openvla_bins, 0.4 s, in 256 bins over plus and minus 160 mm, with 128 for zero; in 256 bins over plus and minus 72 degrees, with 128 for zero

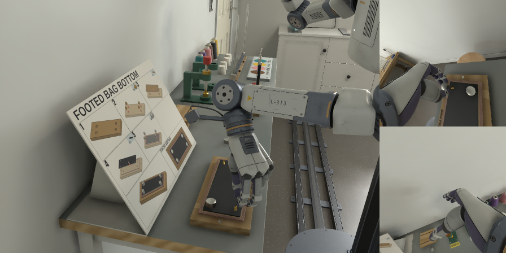R 118 -548 1281, -54 78 -32, -71 -22 67, 96, tips 15 -12 123, 21 106 124, 4 106 125, -13 107 122, -28 104 102. L 113 154 733, -1 90 44, -36 -41 84, 15, tips 15 -31 125, 24 -60 126, 6 -62 126, -10 -42 58, -22 -42 52. Base. Camera 515, 2 -90 -43

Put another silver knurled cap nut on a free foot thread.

128 128 128 128 128 128 255 128 128 128 128 128 128 128 128 128 128 128 128 128 128 128 128 131 128 128 128 128 0 128 128 128 128 128 128 128 128 128 128 128 128 128 128 128 128 128 128
